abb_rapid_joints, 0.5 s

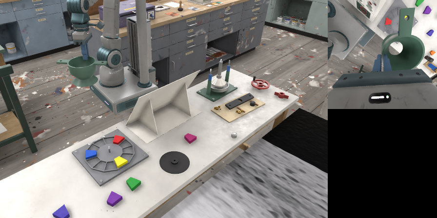R joints -11 -13 30 108 7 80 -100, 282 244 441, 4 4 -100, 65 76 5, 6. Torso joints 541. Base. Camera 661 1362 952, -48 -66 -58, -81 59 0
MoveAbsJ [-10.6,-13.2,30.3,108.4,6.8,80.0,-100.3], vmax, fine, tool0;
g_MoveTo 5.6;
Set_torso [541.4];
Set_base [0.0,0.0,0.0];

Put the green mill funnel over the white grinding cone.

MoveAbsJ [-10.6,-13.6,30.1,108.5,7.0,79.8,-100.5], vmax, fine, tool0;
g_MoveTo 0.0;
Set_base [-128.6,-5.4,5.2];
